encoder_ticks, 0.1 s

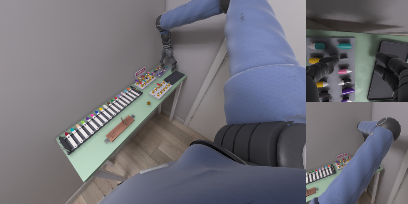R joints 116 38 -140 75 -74 26 -87, 854 -530 37, -13 -12 -98, -88 -44 17, 80, tips 0 -52 176, 15 50 178, -15 51 178. Torso joints 600. Base. Camera 127 -39 571, 58 -27 -77, -42 -91 0
3368,2481,459,2900,1205,2341,1053,80,0,-52,176,15,50,178,-15,51,178,600,0,0,2048

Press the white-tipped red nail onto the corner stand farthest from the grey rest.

3368,2482,459,2901,1205,2341,1054,80,0,-51,176,15,50,178,-15,51,178,600,0,0,2048
